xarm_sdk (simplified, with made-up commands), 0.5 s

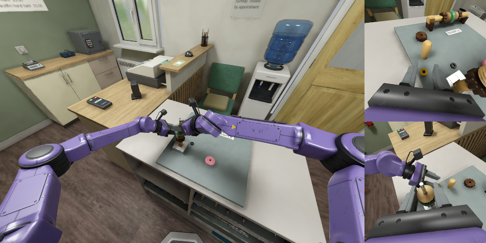R 547 43 196, 55 57 -61, 72 -69 0, 41. L 638 72 66, 42 -70 -57, -86 -51 0, 39. Base. Camera 133 5 606, 73 5 -68, 6 -100 0
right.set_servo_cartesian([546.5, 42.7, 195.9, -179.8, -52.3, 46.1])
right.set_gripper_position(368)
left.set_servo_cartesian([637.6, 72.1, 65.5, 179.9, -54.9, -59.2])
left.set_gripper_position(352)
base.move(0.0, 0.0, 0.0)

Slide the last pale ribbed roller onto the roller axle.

right.set_servo_cartesian([545.8, 42.7, 192.5, -179.9, -52.5, 46.1])
right.set_gripper_position(513)
left.set_servo_cartesian([637.3, 71.9, 65.9, 179.9, -54.9, -59.2])
